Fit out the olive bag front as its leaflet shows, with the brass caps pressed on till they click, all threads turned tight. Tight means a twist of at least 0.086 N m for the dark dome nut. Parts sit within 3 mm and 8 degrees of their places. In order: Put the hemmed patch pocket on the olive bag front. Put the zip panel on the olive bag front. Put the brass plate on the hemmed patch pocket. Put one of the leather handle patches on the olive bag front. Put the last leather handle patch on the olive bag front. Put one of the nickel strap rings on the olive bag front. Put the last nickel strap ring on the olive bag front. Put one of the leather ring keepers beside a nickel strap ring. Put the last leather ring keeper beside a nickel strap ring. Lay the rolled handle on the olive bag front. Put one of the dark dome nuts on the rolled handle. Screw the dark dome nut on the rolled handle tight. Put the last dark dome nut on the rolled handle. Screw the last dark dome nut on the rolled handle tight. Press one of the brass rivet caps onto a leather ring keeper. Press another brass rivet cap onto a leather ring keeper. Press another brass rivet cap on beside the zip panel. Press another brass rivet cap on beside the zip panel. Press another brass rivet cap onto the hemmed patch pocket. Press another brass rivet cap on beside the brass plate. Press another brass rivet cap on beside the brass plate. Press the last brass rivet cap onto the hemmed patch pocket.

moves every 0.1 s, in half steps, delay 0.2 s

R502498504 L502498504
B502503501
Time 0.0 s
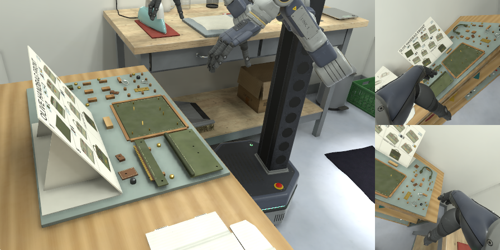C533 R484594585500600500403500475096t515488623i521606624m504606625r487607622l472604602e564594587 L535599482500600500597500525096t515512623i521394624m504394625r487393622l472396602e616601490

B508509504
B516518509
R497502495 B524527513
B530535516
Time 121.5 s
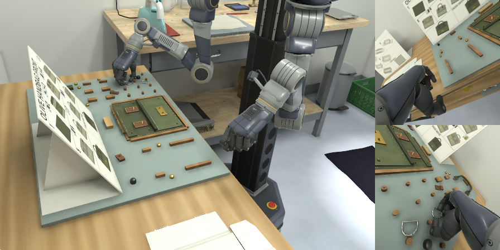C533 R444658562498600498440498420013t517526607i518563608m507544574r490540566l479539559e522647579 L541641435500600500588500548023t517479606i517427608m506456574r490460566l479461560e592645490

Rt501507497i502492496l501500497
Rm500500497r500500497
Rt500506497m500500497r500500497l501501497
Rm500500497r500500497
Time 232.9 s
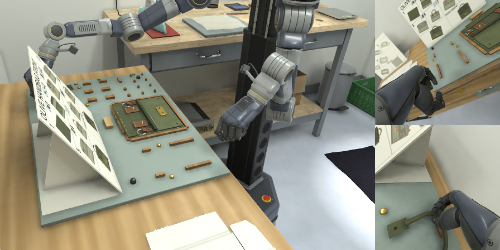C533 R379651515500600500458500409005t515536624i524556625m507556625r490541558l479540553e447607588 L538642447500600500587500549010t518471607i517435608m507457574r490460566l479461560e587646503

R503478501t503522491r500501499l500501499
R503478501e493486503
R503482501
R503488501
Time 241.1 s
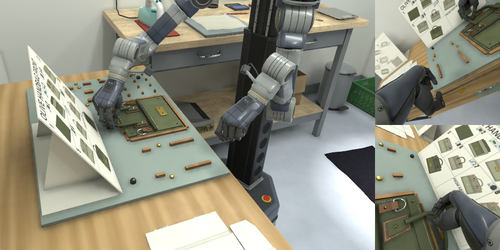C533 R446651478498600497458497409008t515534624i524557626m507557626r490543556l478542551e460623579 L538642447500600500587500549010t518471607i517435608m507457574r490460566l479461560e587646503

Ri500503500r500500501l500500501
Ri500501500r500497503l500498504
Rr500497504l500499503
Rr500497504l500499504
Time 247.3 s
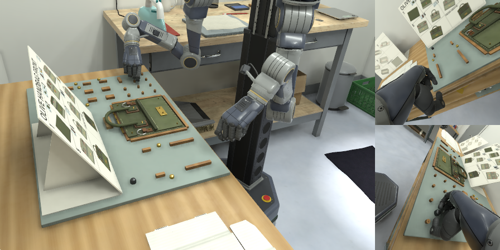C533 R453658575500600501516501401014t517526607i517568607m506543574r490540566l478539559e510645610 L538642447500600500587500549010t518471607i517435608m507457574r490460566l479461560e587646503

R501500502t500505500
Ri500496501
Ri501495500
Ri501495500
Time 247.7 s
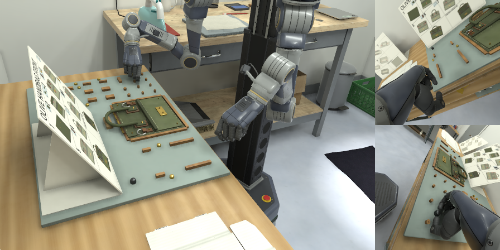C533 R454658575500600501516501401010t517529607i517566608m506543574r490540566l478539559e510645610 L538642447500600500587500549010t518471607i517435608m507457574r490460566l479461560e587646503

Rt501501500i501495500
Rt500502500i500495500
Rt501499500i500499500
Rt500502498i500497498m500500499r500500499
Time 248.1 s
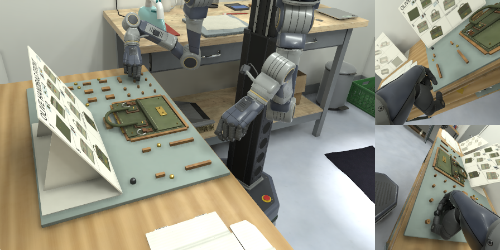C533 R453658575500600501516501401006t517532607i518561608m506543574r490540566l478539559e510645610 L538642447500600500587500549010t518471607i517435608m507457574r490460566l479461560e587646503

Rt501505497i501495497m500500497r500500497l501500497
Rt500507496i501494496
Ri501494497m500500497r500500497
Rt500507497i501492497m500500497r500500497l501501497
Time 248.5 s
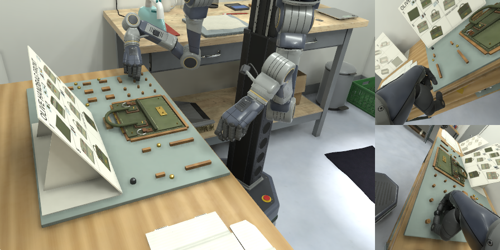C533 R453659575500600501516501401004t518532606i518560607m506543572r490540564l479539558e510645610 L538642447500600500587500549010t518471607i517435608m507457574r490460566l479461560e587646502

Rm500500497
Rm500500497r500500497
Rm500500497r500500497l500500498
R500496500
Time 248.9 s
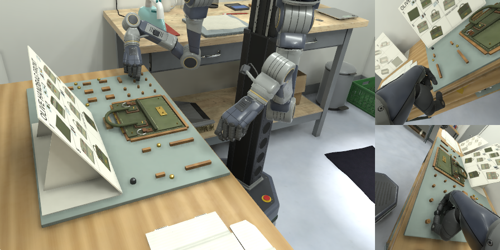C533 R453658575500600501516501401004t517533606i518560607m506543569r490540561l479540555e510645610 L538642447500600500587500549010t518471607i517435608m507457574r490460566l479461560e587646502

R500490500m500500497r500501497l500500498e493500499
R503480501
R503474501
R501472497t501506497m500501498r500501499l500501499
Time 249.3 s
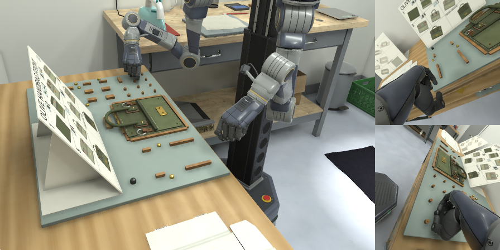C533 R453657575500600501516501401004t517533606i518560608m506543566r490540558l479540553e509645610 L538642447500600500587500549010t518471607i517435608m507457574r490460566l479461560e587646502

R502472490
R505478467500496500500
R505486440500492500500m500501499r499501499l500501499
R507494415500490500500
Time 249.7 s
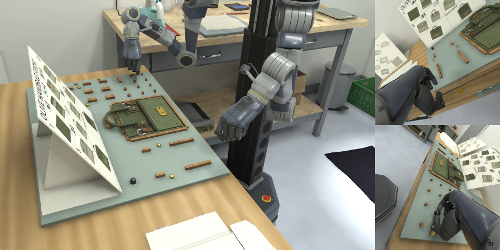C533 R453651573500600501516501401004t518533606i518560608m506544563r490541557l478541551e505644613 L538642447500600500587500549010t518471607i517435608m507457574r490460566l479461560e587646502

R507498400500490500500
R508500393498488501500
R507500391498488501500
R507500391498488501500e426476484
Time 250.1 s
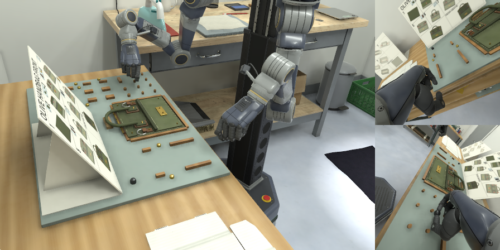C533 R455650553500600502524502403005t518533606i518560608m506545563r490542556l478542551e496642613 L538642447500600500587500549010t518471607i517435608m507457574r490460566l479461560e587646502

R507500391498488501500e424472474
R507500391498488501500e426472459
R508500393497490499500
R506504404497492499500
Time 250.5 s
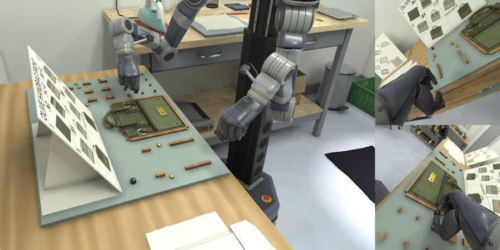C533 R456650529500600502534502406005t518533606i518560608m506545562r490542556l478542551e480637609 L538642447500600500587500549010t518471607i517435608m507457574r490460566l479461560e587646503

R506506422498492501500e469484448
R503508450496494502500
R501508478
R499504494498500501500
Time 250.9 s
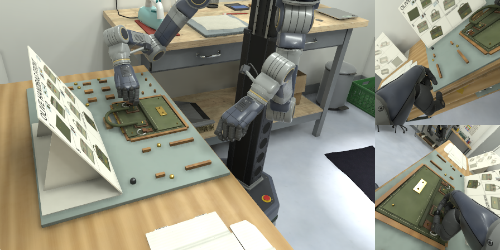C533 R458651509500600502540501409005t518533606i518560608m506545562r490542556l478542551e468632597 L538642447500600500587500549010t518471607i517435608m507457574r490460566l479461560e587646503

hold
hold
hold
R501502502
R501504502
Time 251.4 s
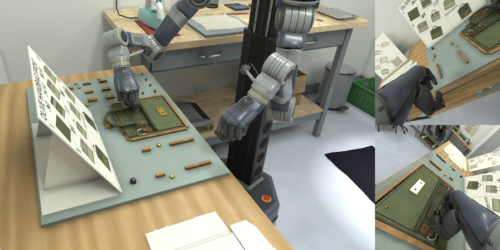C533 R458652507500600501541501409005t518533606i518560608m506545562r490542556l478542551e468631595 L538642447500600500587500549010t518471607i517435608m507457574r490460566l479461560e587646503

R501506502
R501506502
R501508502t499506497r500501500
R501508502
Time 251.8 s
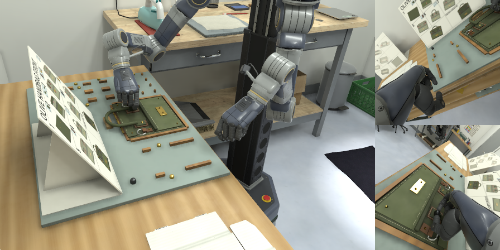C533 R458653507500600501541501409005t518533606i518560608m506545562r490542556l478542551e468632595 L538642447500600500587500549010t518471607i517435608m507457574r490460566l479461560e588646503

R501508502
R501508502
hold
hold
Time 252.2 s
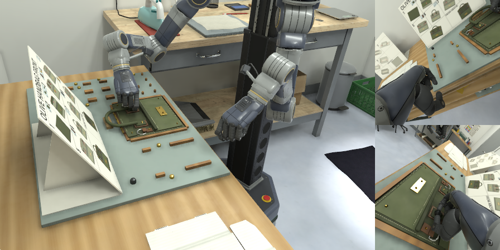C533 R458655507500600501541501409004t517534605i518560608m506545562r490543556l478542551e469632595 L538642447500600500587500549010t518471607i517435608m507457574r490460566l479461560e588646503

Rt501504498i501496498m500500501
Rt500500499i500502499m500500502r500500502l500500501
Rt500498500i501505500r500499502l500499502
Rt497498500i503504500m500500503r500499503
Rt493499500i506501500l501499502
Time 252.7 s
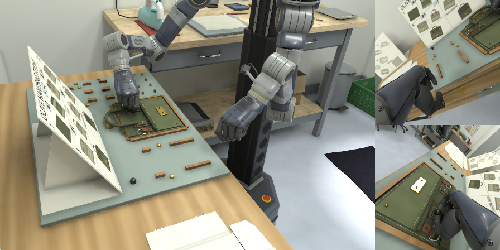C533 R458655507500600501541501409005t517533605i518561607m506545564r490543557l478542551e469632595 L538642447500600500587500549010t518471607i517435608m507457574r490460566l479461560e587646503

Rt490501500i509497500m500500502r500500502l501500502
Rt490502500i508496500m500500502
Rt495504500i504495500r500500502
Rt501505500i499494500l500500501
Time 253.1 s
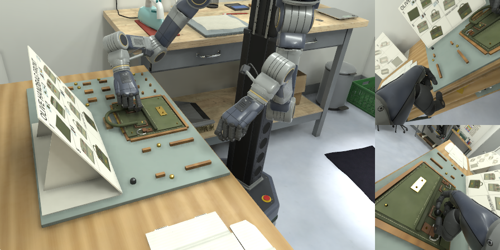C533 R458655507500600501541501409006t509532605i526562607m506545566r490542560l478541554e469632595 L538642447500600500587500549010t518471607i517435608m507457574r490460566l479461560e587646503

Rt505507499i496493499
Rt506505499i496494498m500500501
Ri496495498
Rt504503499
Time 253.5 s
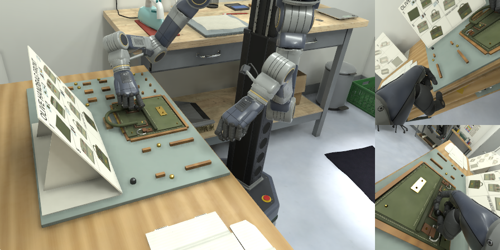C533 R458655507500600501541501409000t508537606i527557607m506545568r490542561l478541555e469632595 L538642447500600500587500549010t518471607i517435608m507457574r490460566l479461560e587646503

Rt505503498i496496498
Rt506502498i496496498r500500501
Rt507502498i496496498l501500501
Rt507503498i496496498
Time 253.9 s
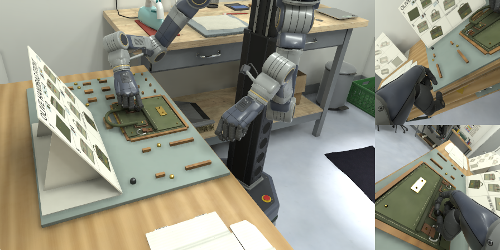C533 R458655507500600501541501409000t509536606i525558608m506545568r490542561l478541555e469632595 L538642447500600500587500549010t518471607i517435608m507457574r490460566l479461560e588646503

Rt506504498i496496498
Rt506504498
Rt503499499i498500499m500500501
Rt503498499i500502500
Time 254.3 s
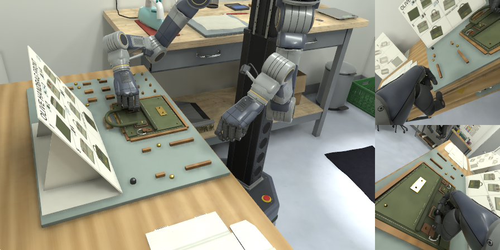C533 R458655507500600501541501409003t515534606i519560608m506545568r490542562l479541556e469632595 L538642447500600500587500549010t518471607i517435608m507457574r490460566l479461560e587646503

Rt502497499i500504500
Rt500498499
R503500501t495499500i504502500
Rt490501500i508499500
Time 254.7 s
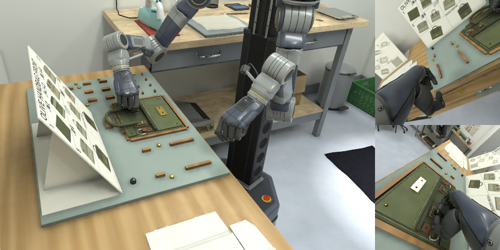C533 R457655507500600501541501409006t518532606i518562607m506545569r490542562l479541556e469632595 L538642447500600500587500549010t518471607i517435608m507457574r490460566l479461560e587646503

Rt488502500i510496500
Rt492503500i507495500
Rt498505500i502495500
Rt503507499i497494499
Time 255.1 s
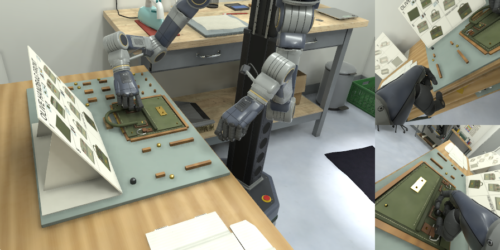C533 R458655507500600501541501409006t507532605i527561607m506545569r490542562l479541556e469632595 L538642447500600500587500549010t518471607i517435608m507457574r490460566l479461560e587646503

Rt505507499i495493499
Rt505505499i496495498
Rt505503499
Ri497496498
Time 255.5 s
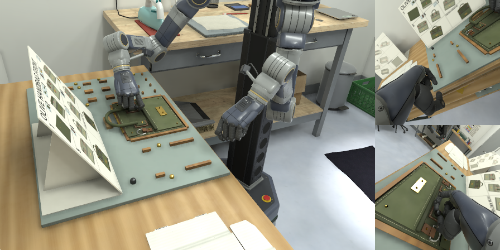C533 R458655507500600501541501409000t507537606i526557607m506545569r490542562l479541556e469632595 L538642447500600500587500549010t518471607i517435608m507457574r490460566l479461560e588646503

Rt506502498i496497498
Rt506502498i495497498
Rt507503498i495497498
Rt507504498
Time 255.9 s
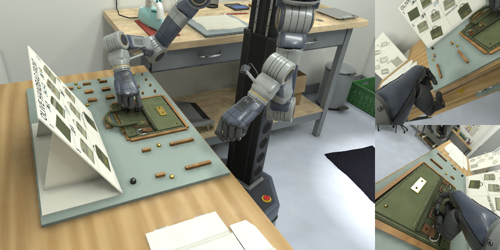C533 R458655507500600501541501409001t510535606i524558608m506545569r490542562l479541556e469632595 L538642447500600500587500549010t518471607i517435608m507457574r490460566l479461560e588646503

Ri498495498
Rt505504498
Rt503499499i499501500
Rt503497499i499504500
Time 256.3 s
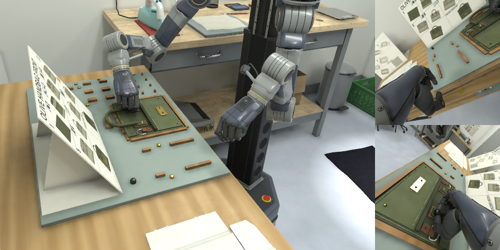C533 R457655507500600501541501409003t515534606i519560607m506545569r490542562l479541556e469632595 L538642447500600500587500549010t518471607i517435608m507457574r490460566l479461560e587646503

Rt501497499i499505500
Rt497498500i502503500
Rt492500500i507500500
Rt489502500i510497500
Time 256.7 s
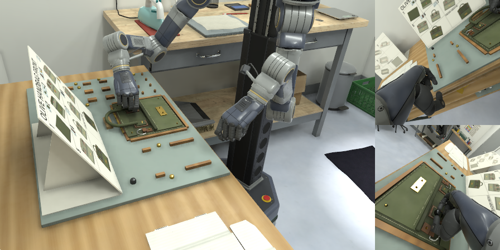C533 R458655507500600501541501409008t518531605i518563607m506545569r490542562l479541556e469632595 L538642447500600500587500549010t518471607i517435608m507457574r490460566l479461560e587646503

Rt490503500i509496500
Rt496504500i504495500
Rt502506499i499494499
Rt505507499i496493499
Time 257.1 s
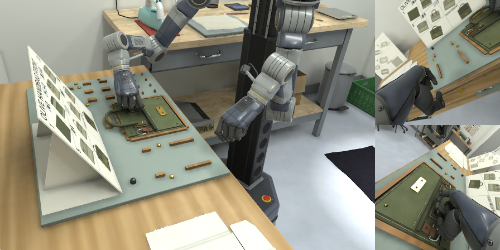C533 R458655507500600501541501409005t507533605i527561607m506545569r490542562l479541556e469632595 L538642447500600500587500549010t518471607i517435608m507457574r490460566l479461560e587646503

Rt505505499i495494498
hold
Rt505503499i497496498
Ri497496498
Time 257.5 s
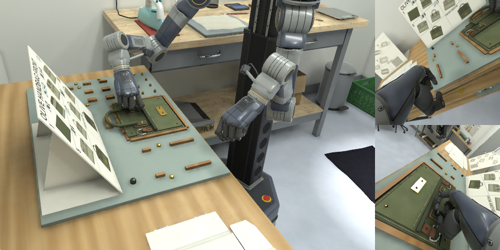C533 R458655507500600501541501409000t508537606i526557607m506545569r490542562l479541556e469632595 L538642447500600500587500549010t518471607i517435608m507457574r490460566l479461560e588646503

Rt506503498i496497498
Rt507503498i495497498
Rt507503498i495496498
Rt507504498
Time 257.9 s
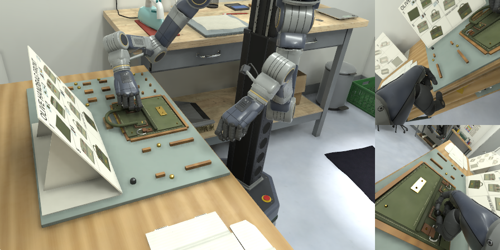C533 R458655507500600501541501409002t511535606i523559608m506545569r490542562l479541556e469632595 L538642447500600500587500549010t518471607i517435608m507457574r490460566l479461560e588646503

hold
Rt502499499i499500500
Rt502498499i500503500
Rt501497499i499505500
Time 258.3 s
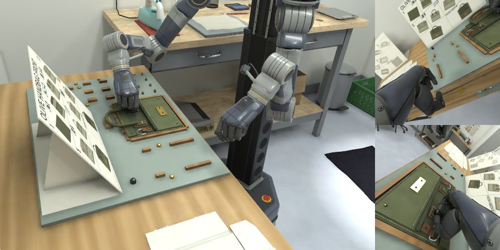C533 R457655507500600501541501409004t517534606i518560607m506545569r490542562l479541556e469632595 L538642447500600500587500549010t518471607i517435608m507457574r490460566l479461560e587646503

Rt499498499i501504500
Rt494500500i505501500
Rt490502500i509498500
Rt489503500i510496500
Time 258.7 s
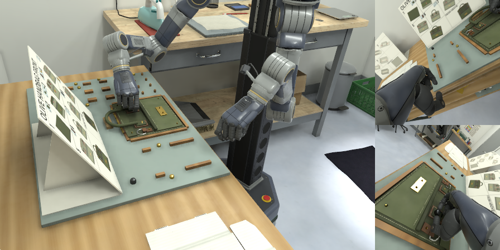C533 R458655507500600501541501409008t517531605i518563607m506545569r490542562l479541556e469632595 L538642447500600500587500549010t518471607i517435608m507457574r490460566l479461560e587646503

Rt493504500i506495500
Rt499505500i501494500
Rt504507499i496493499
Rt505507498i495493498
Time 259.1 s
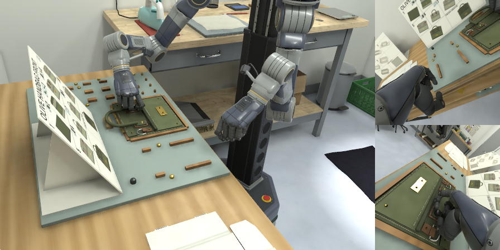C533 R458655507500600501541501409003t506534605i529559607m506545569r490542562l479541556e469632595 L538642447500600500587500549010t518471607i517435608m507457574r490460566l479461560e587646503

Rt505504499i496495498
Ri497496498
Rt505502499i496496498
Rt506502498i496497498
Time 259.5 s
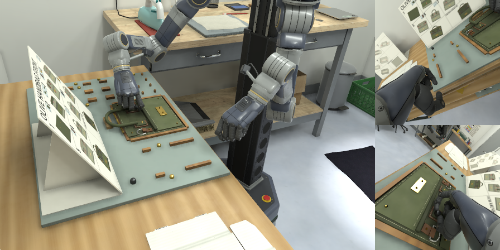C533 R458655507500600501541501409000t508538606i526557607m506545569r490542562l479541556e469632595 L538642447500600500587500549010t518471607i517435608m507457574r490460566l479461560e588646503

Rt507502498i496497498
Rt507503498i496497498
Rt507503498i496496498
Rt507504498
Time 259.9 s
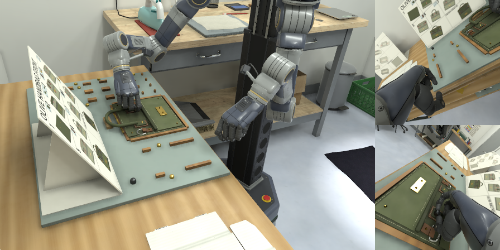C533 R458655507500600501541501409002t512535606i522559607m506545569r490542562l479541556e469632595 L538642447500600500587500549010t518471607i517435608m507457574r490460566l479461560e588646503

hold
Rt503499499i500502500
Rt502497499i500505500
Rt501497499
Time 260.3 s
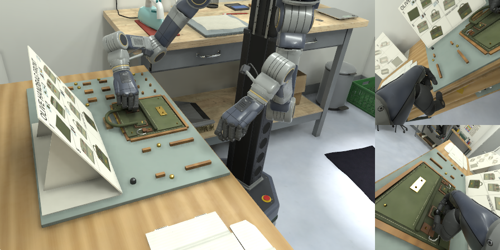C533 R457655507500600501541501409003t516534606i518560607m506545569r490542562l479541556e469632595 L538642447500600500587500549010t518471607i517435608m507457574r490460566l479461560e587646503

Rt496498500i503502500
Rt491501500i507499500
Rt488502500i510496500
Rt491503500i507495500
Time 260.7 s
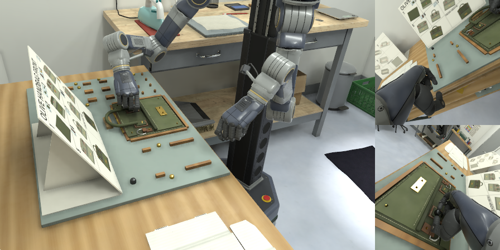C533 R458655507500600501541501409008t516531605i520564607m506545569r490542562l479541556e469632595 L538642447500600500587500549010t518471607i517435608m507457574r490460566l479461560e587646503

Rt497504500i503495500
Rt502506499i498494499
Rt505507499i496493499
Rt505505499
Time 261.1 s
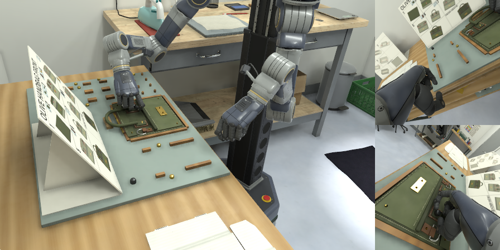C533 R458655507500600501541501409002t506535606i528558607m506545569r490542562l479541556e469632595 L538642447500600500587500549010t518471607i517435608m507457574r490460566l479461560e587646503

hold
Rt505503499i496497498
Rt506503498
Rt506502498i495497497
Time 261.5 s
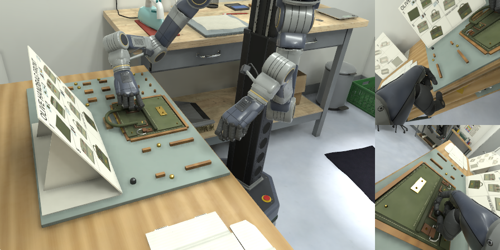C533 R458655507500600501541501409000t508537606i527557608m506545569r490542562l479541556e469632595 L538642447500600500587500549010t518471607i517435608m507457574r490460566l479461560e588646503

Rt507503497i496496497
Rt507504498i496496498
Rt506504498
Rt505504497
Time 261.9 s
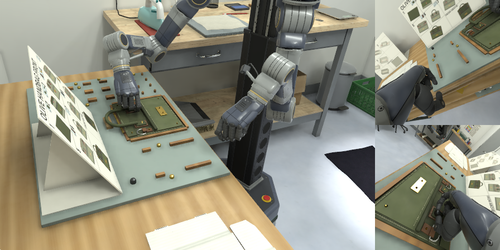C533 R458655507500600501541501409002t513535606i521560607m506545569r490542562l479541556e469632595 L538642447500600500587500549010t518471607i517435608m507457574r490460566l479461560e587646503

Rt503499499i499500500
Rt502498499i499503500
Rt502497500i499504500
Rt498498500i501503500
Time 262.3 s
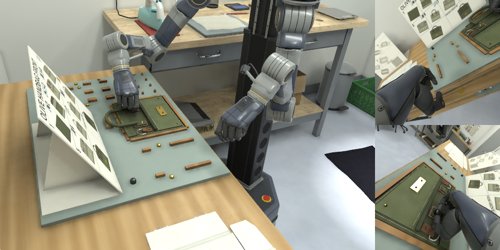C533 R457655507500600501541501409004t517533606i519560607m506545569r490542562l479541556e469632595 L538642447500600500587500549010t518471607i517435608m507457574r490460566l479461560e587646503

Rt493500500i506501500
Rt489502500i509498500
Rt489503500i509496500
Rt495504500i505495500
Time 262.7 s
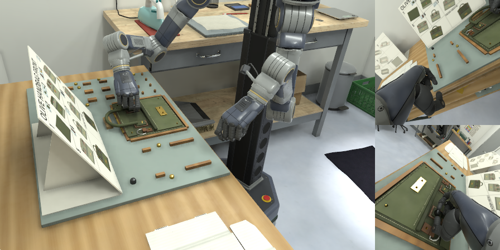C533 R458655507500600501541501409008t513531606i522563607m506545569r490542562l479541556e469632595 L538642447500600500587500549010t518471607i517435608m507457574r490460566l479461560e587646503

Rt500505499i500494499
Rt504507499i496493499
Rt506505499
hold
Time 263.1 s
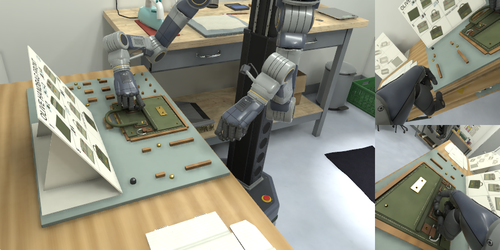C533 R458655507500600501541501409001t506535606i528558607m506545569r490542562l479541556e469632595 L538642447500600500587500549010t518471607i517435608m507457574r490460566l479461560e587646503

Ri497496498
Rt505503498i496496497
Rt506502498i495497497
Rt507502498i495497498
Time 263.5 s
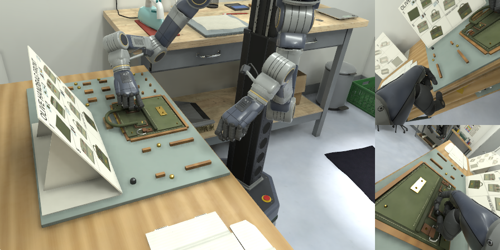C533 R458655507500600501541501409000t509537606i526557608m506545569r490542562l479541556e469632595 L538642447500600500587500549010t518471607i517435608m507457574r490460566l479461560e588646503

Rt507503498i496496498
Rt507503498i497496498
Rt506504498
Rt504499500i499500500
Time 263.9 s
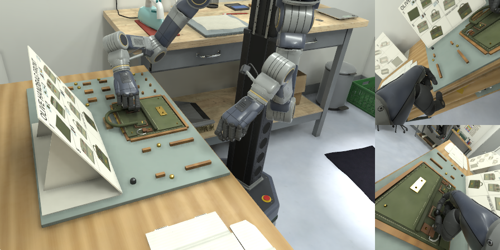C533 R458655507500600501541501409002t513535606i520559607m506545569r490542562l479541556e469632595 L538642447500600500587500549010t518471607i517435608m507457574r490460566l479461560e587646503

Rt502498499i499502500
Rt502497499i499505500
Rt500498499i500504500
Rt495499500i504502500
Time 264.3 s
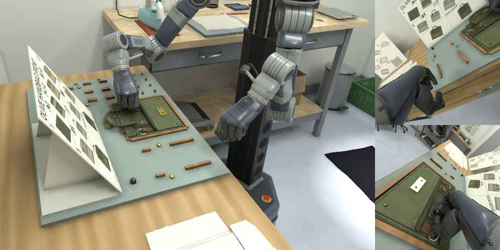C533 R457655507500600501541501409005t517533606i518561607m506545569r490542562l479541556e469632595 L538642447500600500587500549010t518471607i517435608m507457574r490460566l479461560e587646503

Rt491501500i509499500
Rt489502500i510496500
Rt493503500i507495500
Rt498505500i502494500
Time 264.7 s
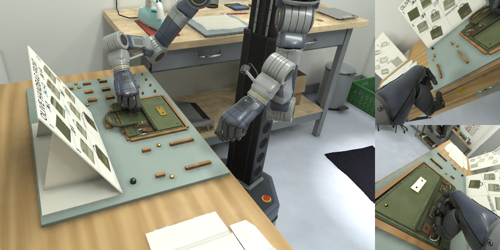C533 R458655507500600501541501409007t511532605i524563607m506545569r490542562l479541556e469632595 L538642447500600500587500549010t518471607i517435608m507457574r490460566l479461560e587646503

Rt503507499i497493499
Rt505507499i496493499
Rt505504499i496495498
Ri496496498
